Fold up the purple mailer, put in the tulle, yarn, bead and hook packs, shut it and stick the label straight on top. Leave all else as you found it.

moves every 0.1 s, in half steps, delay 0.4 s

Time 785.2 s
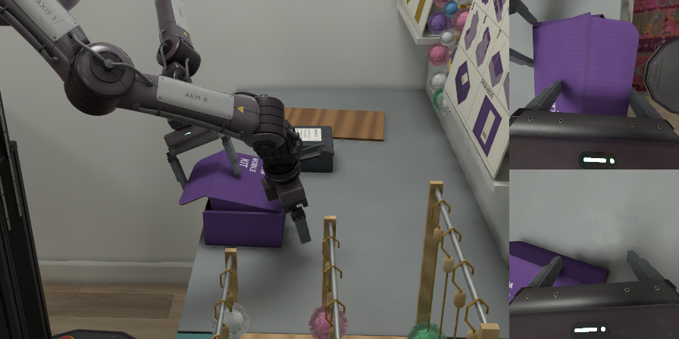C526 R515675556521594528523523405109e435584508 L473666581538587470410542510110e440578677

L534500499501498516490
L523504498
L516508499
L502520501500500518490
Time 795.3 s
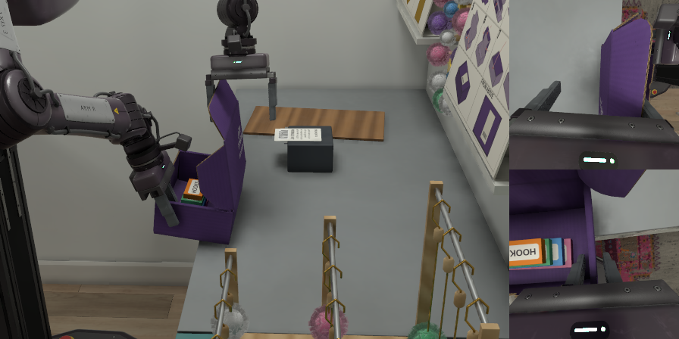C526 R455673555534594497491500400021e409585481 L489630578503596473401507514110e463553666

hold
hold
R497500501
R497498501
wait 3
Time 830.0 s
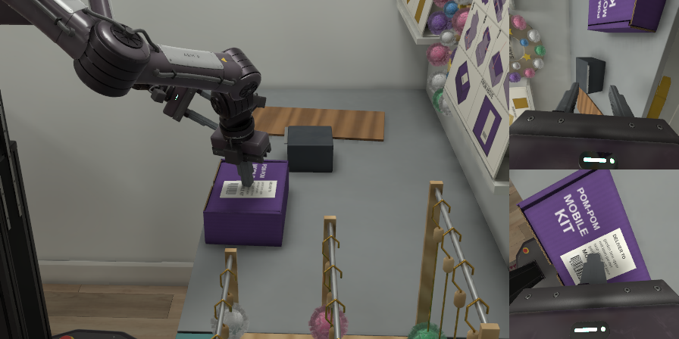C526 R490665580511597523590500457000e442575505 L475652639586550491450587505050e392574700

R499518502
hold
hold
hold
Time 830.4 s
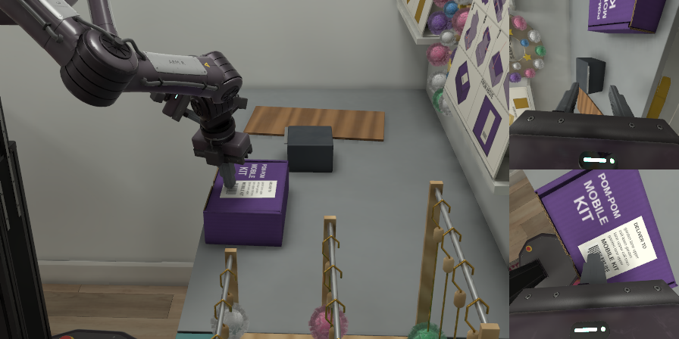C526 R481667580511597523590500457000e439577501 L475652638586550491450587505050e392574700

hold
L499502497
Le507498503
Re504496500 L499502497
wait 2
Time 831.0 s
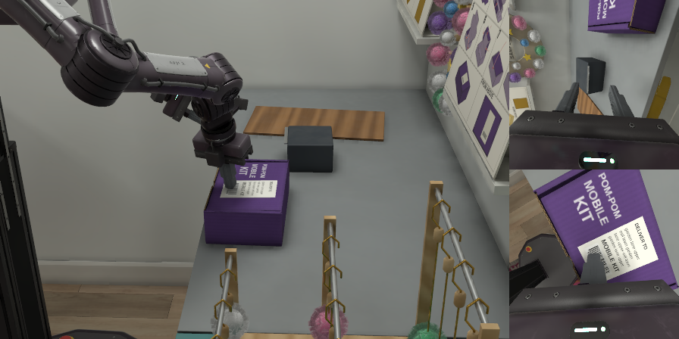C526 R482667580512597523590499457000e439577502 L475652639586550491450587505050e392574700

hold
R499468493501500498510
R500428482500500496523
R509422453500500487500
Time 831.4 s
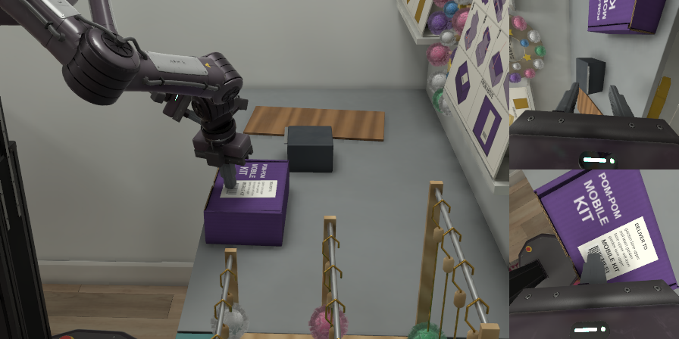C526 R482667580512597523590500457000e439577502 L475652638586550491450587505050e393574700

R513444422498500477540
R516460401498500472540
R519470396499500471540e449456407
R519474396497500470540
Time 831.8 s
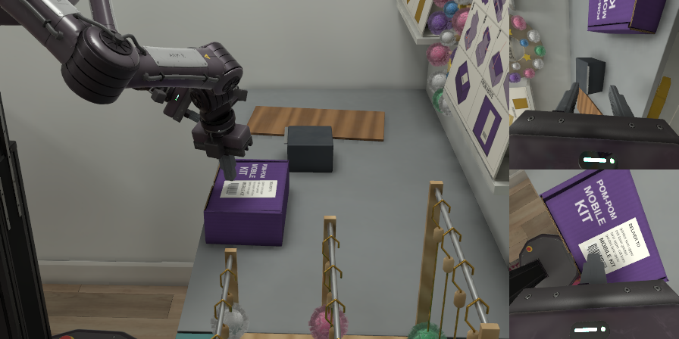C526 R482660579513596523590498457000e439574498 L475652638586550491450587505050e393574700

R516476406498500472527
R508486442500500482500
R502496481
hold
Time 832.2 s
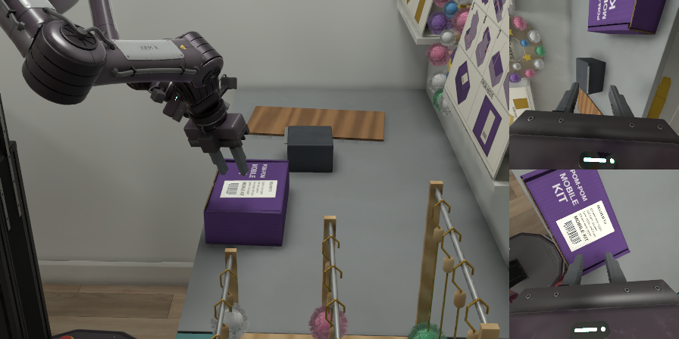C526 R485650559531592522588480457043e430567478 L475652638586550491450587505050e393574700

hold
hold
hold
R496502498
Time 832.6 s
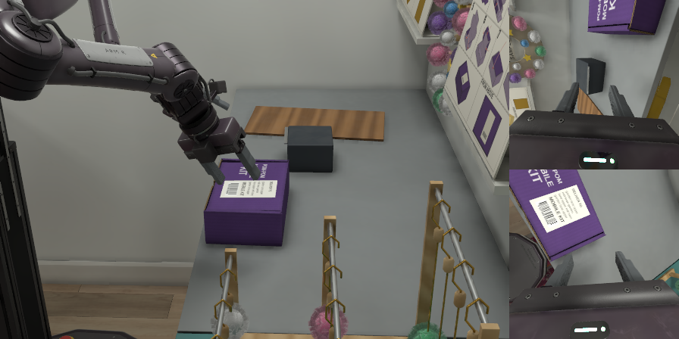C526 R488646546544588521585468458070e421562468 L475652638586550491450587505050e393574700

hold
hold
hold
hold
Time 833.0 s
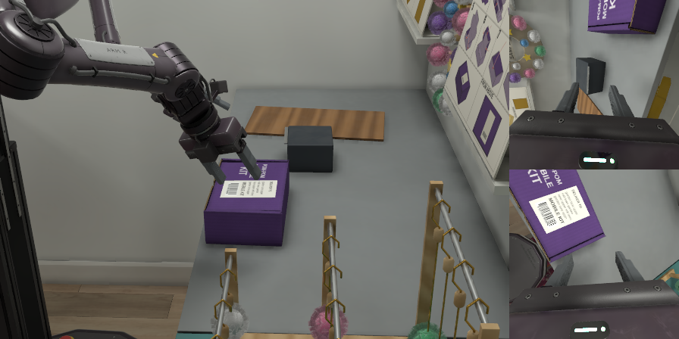C526 R488646547544588521585468458070e421562468 L475652638586550491450587505050e393574700

hold
hold
hold
hold
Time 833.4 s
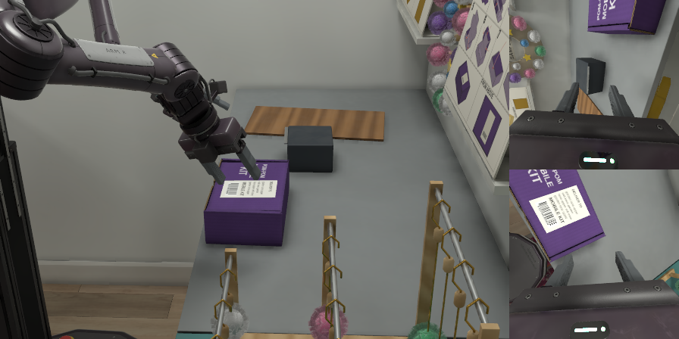C526 R488646546544588521585468458070e421562468 L475652638586550491450587505050e393574700

hold
hold
hold
hold
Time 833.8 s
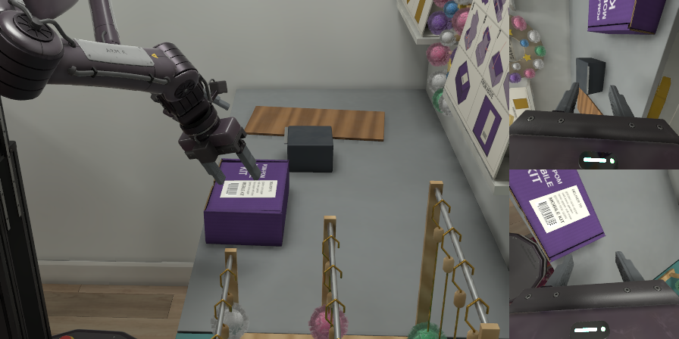C526 R488646546544588521585468458070e421562468 L475652638586550491450587505050e393574700

done
